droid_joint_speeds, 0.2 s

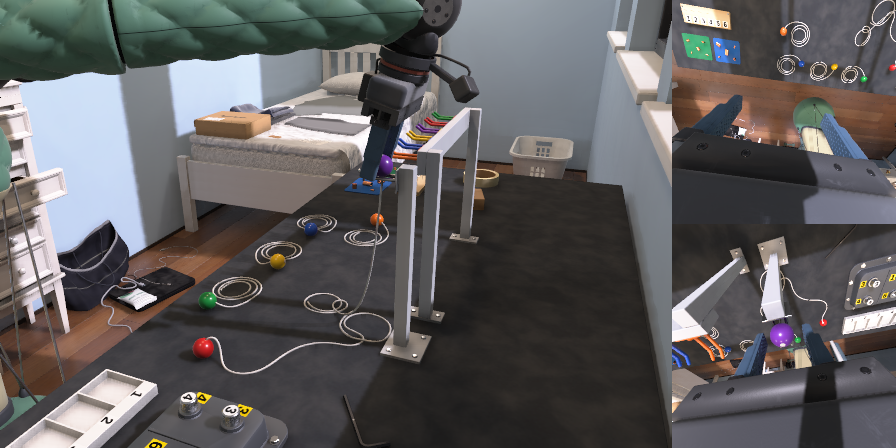R joints 96 -6 -91 37 -76 104 -141, 946 172 279, -25 -2 -97, 10 -100 0, 50. L joints -8 120 20 104 121 -91 22, 630 553 494, 0 0 -100, 0 -100 0, 110. Torso joints 604. Camera 1239 -480 488, -44 81 -38, 88 48 -1

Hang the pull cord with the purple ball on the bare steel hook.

[0.00, 0.00, 0.00, 0.00, 0.00, 0.00, 0.00, 0.55, 0.00, 0.00, 0.00, 0.00, 0.00, 0.00, 0.00, 0.00, 0.000]
